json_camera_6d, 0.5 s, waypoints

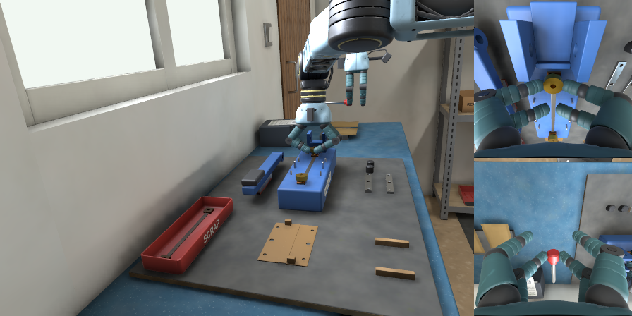R 355 -175 1006, 10 95 30, -35 32 -88, 57, tips 19 -37 131, 19 37 131, -19 16 131, -19 -16 131. L 190 -3 841, 4 98 18, 93 3 -37, 20, tips 19 18 109, 19 -18 109, -19 -12 106, -19 12 106. Base. Camera 336, -10 -95 -30
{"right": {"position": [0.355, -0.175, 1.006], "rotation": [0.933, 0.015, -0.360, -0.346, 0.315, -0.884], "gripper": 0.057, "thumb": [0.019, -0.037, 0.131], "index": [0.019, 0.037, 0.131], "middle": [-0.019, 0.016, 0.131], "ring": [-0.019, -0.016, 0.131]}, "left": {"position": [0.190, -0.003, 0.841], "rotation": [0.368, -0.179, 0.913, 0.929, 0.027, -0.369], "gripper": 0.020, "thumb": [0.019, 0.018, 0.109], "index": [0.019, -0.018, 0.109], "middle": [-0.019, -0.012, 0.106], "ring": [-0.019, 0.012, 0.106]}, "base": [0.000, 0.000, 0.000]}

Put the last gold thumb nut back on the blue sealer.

{"right": {"position": [0.355, -0.175, 1.006], "rotation": [0.933, 0.015, -0.360, -0.346, 0.315, -0.884], "gripper": 0.058, "thumb": [0.019, -0.037, 0.131], "index": [0.019, 0.037, 0.131], "middle": [-0.019, -0.001, 0.124], "ring": [-0.019, 0.001, 0.124]}, "left": {"position": [0.190, -0.003, 0.841], "rotation": [0.367, -0.180, 0.913, 0.929, 0.027, -0.368], "gripper": 0.030, "thumb": [0.019, 0.022, 0.109], "index": [0.019, -0.023, 0.109], "middle": [-0.019, -0.017, 0.106], "ring": [-0.019, 0.017, 0.106]}, "base": [0.000, 0.000, 0.000]}
